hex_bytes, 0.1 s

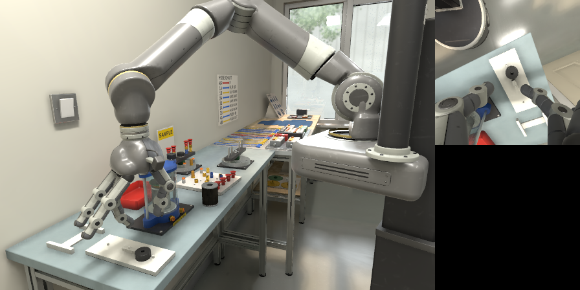R -177 286 579, 1 100 1, -78 1 -63, 48, tips 0 -37 176, 30 125 156, 0 34 178, -30 125 157. Base. Camera 1257, -1 22 98, 100 3 0

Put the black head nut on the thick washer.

81182A8AB7FA8097F8AF7800800800800800800800800800800800800800800800
